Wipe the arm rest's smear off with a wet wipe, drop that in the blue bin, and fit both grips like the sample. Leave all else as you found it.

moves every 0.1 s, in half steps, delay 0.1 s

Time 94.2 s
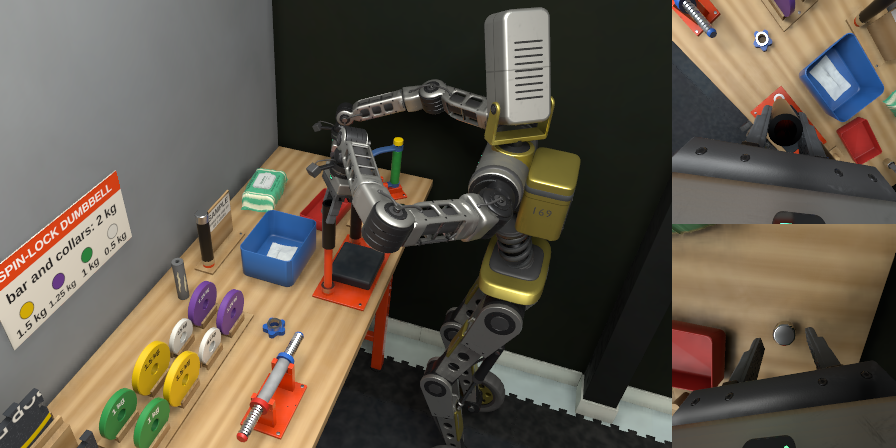C538 R505782690483599501505500600058e582706679 L502730550475597492470500595034e532683484

L500578500
L500584500
L500584500e493526504
L499580502e492522506
L501574502e492524506
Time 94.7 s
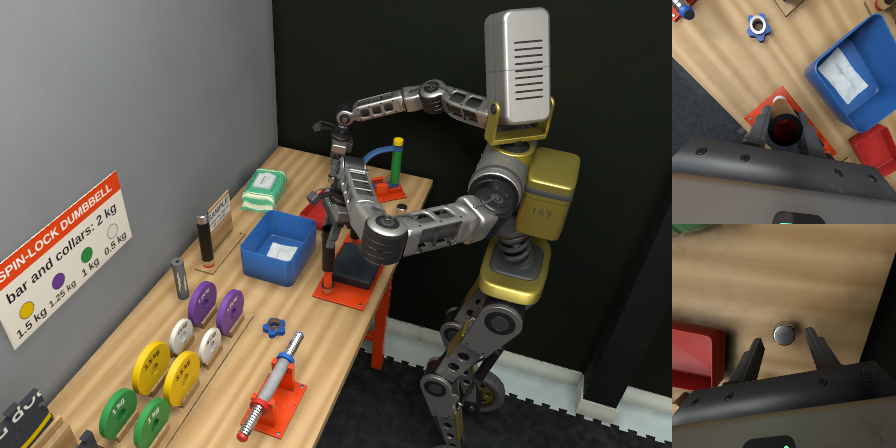C538 R505782690483599501505500600058e582706679 L502751550475597492470500595034e530691484

L501556502e494518507
L499538502
L499518502
L499504502500500500524
hold
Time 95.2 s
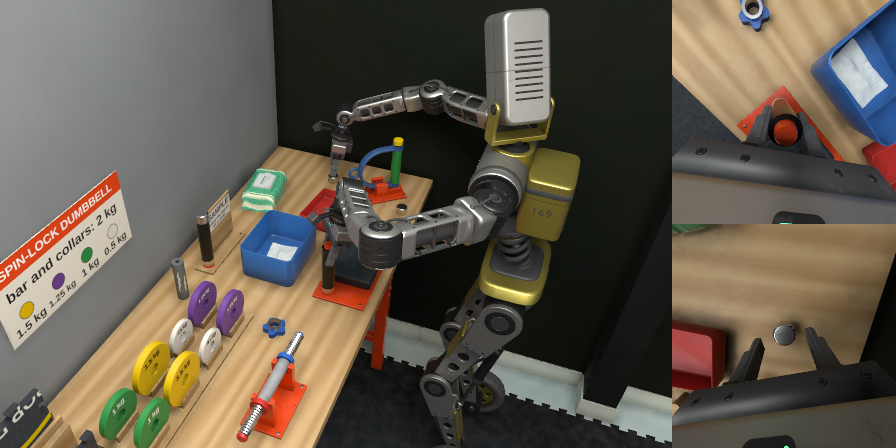C538 R505782690483599501505500600058e582706679 L502762550475597492470500595034e530694485

hold
hold
L500502500
hold
hold
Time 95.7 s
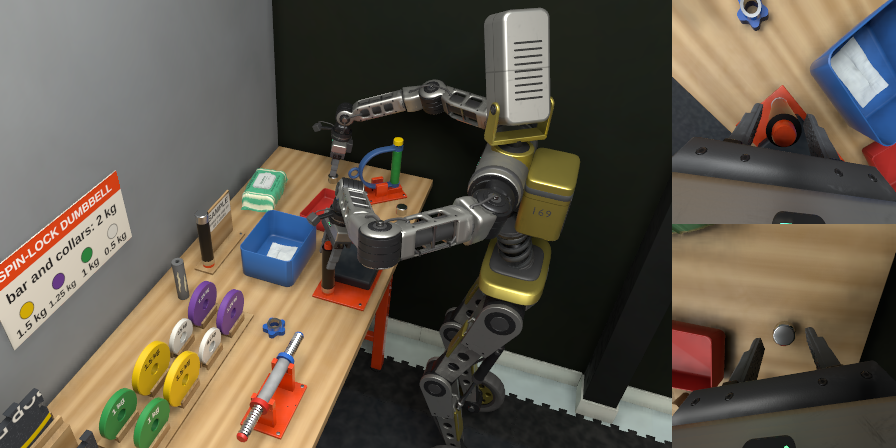C538 R505782690483599501505500600058e582706679 L502763550475597493470500595058e529694485

hold
hold
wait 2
R502526501 L523498507500510500500
R501548502 L548498514500522500500
R502548501 L561498526499530502500
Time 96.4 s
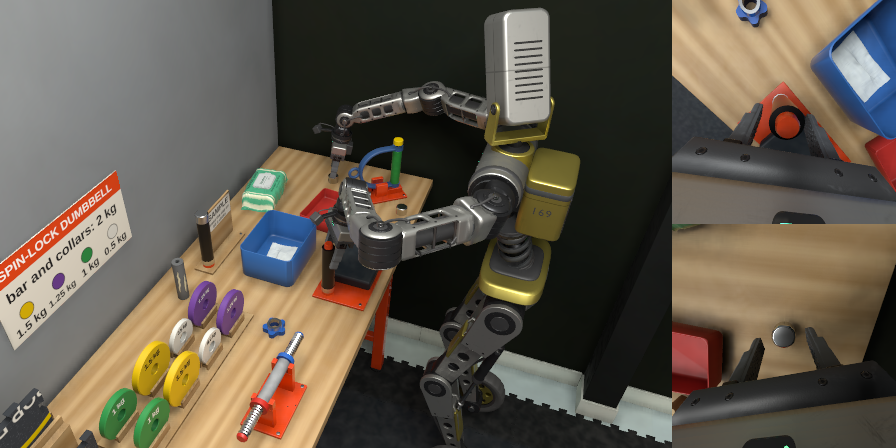C538 R506786690484599501505500600058e582707679 L506762551475597494475500597058e530694485

R500532500 L566498540499534502500
R500518500 L564500552499536502500
R500506500500500500460 L558500558499536502500
R500502500500500500460 L555500562499536502500e473488559
R500500500500500500460 L552498565499536502500
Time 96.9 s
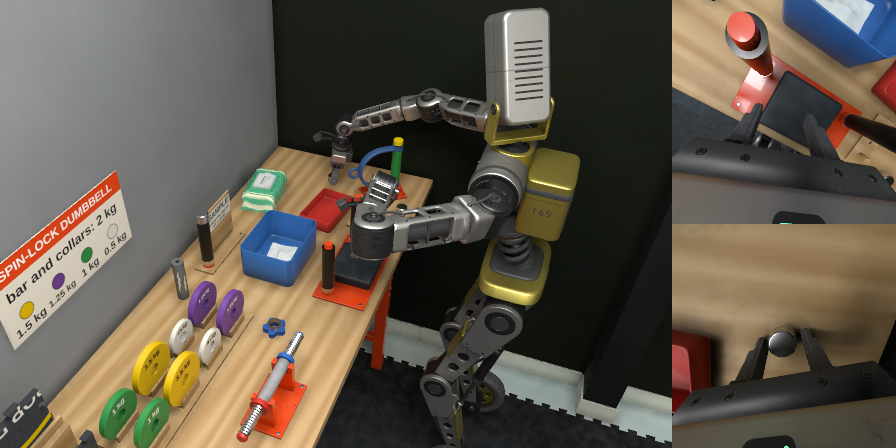C538 R506792690483599501505500600036e581712677 L524762565472596503511500599058e524693495

R500500500500500500490 L550498566501536502500
R500500500500500500490 L550500564502536501500
R500500500500500500490 L553500563502536501500
R500498500 L553500561501536502500e488494571
R501486496 L556500558501538502500e492492571
